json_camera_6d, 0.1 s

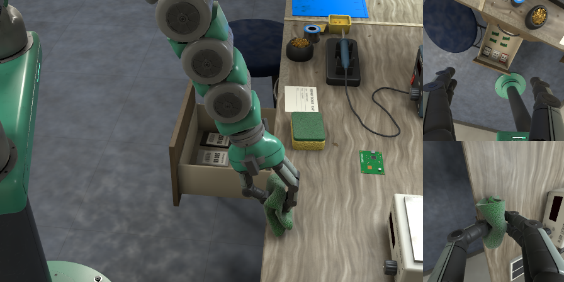R 115 106 1056, 38 77 52, 91 -19 -37, 3, tips 0 -6 143, 12 14 146, -12 15 146. L 50 -459 1501, 2 78 62, 19 61 -77, 126, tips 0 75 145, 12 -74 147, -12 -74 147. Camera 1553, -2 -78 -62
{"right": {"position": [0.115, 0.106, 1.056], "rotation": [0.187, -0.609, 0.770, 0.908, -0.193, -0.373], "gripper": 0.003, "thumb": [0.000, -0.006, 0.143], "index": [0.012, 0.014, 0.146], "middle": [-0.012, 0.015, 0.146]}, "left": {"position": [0.050, -0.459, 1.501], "rotation": [0.982, -0.129, 0.135, 0.186, 0.608, -0.772], "gripper": 0.126, "thumb": [0.000, 0.075, 0.145], "index": [0.012, -0.074, 0.147], "middle": [-0.012, -0.074, 0.147]}}

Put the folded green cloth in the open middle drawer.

{"right": {"position": [0.113, 0.092, 1.054], "rotation": [0.173, -0.617, 0.768, 0.919, -0.180, -0.351], "gripper": 0.000, "thumb": [0.000, 0.017, 0.129], "index": [0.012, -0.009, 0.136], "middle": [-0.012, -0.008, 0.136]}, "left": {"position": [0.050, -0.459, 1.501], "rotation": [0.982, -0.129, 0.135, 0.186, 0.608, -0.772], "gripper": 0.126, "thumb": [0.000, 0.075, 0.145], "index": [0.012, -0.074, 0.147], "middle": [-0.012, -0.074, 0.147]}}
